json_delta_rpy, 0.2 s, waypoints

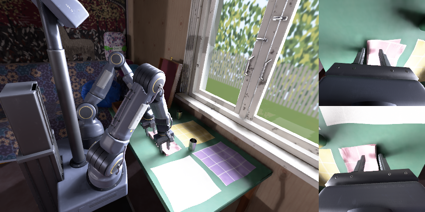R 413 -103 21, 14 0 -99, -99 1 -14, 40. L 417 75 20, 14 0 -99, 99 -2 14, 41. Base. Camera -26 -688 669, 49 75 -45, 85 -52 6

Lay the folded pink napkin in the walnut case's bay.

{"right": {"position": {"x": -0.4, "y": 0.0, "z": -5.7}}, "left": {"position": {"x": 0.4, "y": -0.1, "z": -4.3}}, "base": {"forward": 0.1, "left": 0.1, "turn_left": 0.0}}
